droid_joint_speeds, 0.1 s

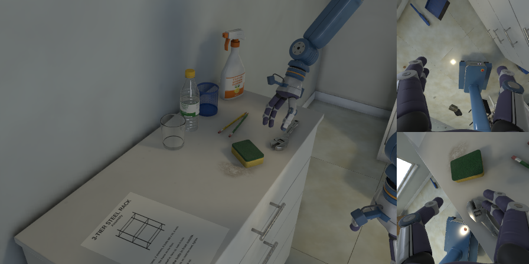R joints 130 36 92 36 -24 24, 628 -331 954, 44 40 -80, 13 -91 -39, 75, tips 0 -47 145, 12 45 146, -12 45 147. L joints 125 0 67 0 -57 90, 659 225 1017, 0 0 -100, 0 -100 0, 126, tips 0 75 145, 12 -74 147, -12 -74 147. Torso joints 783. Camera 1108 636 1623, -19 -81 -56, -98 22 2

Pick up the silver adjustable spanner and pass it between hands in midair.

[-0.02, -0.18, -0.14, -0.80, -0.20, 0.36, 0.40, 0.000, 0.000, 0.000, 0.000, 0.000, 0.000, 0.000, 0.000, 0.000, -0.02, 0.01, -0.02, 0.00, -0.01, -0.01, 0.00, 0.000, 0.000, 0.000, 0.000, 0.000, 0.000, 0.000, 0.000, 0.000, 0.000]
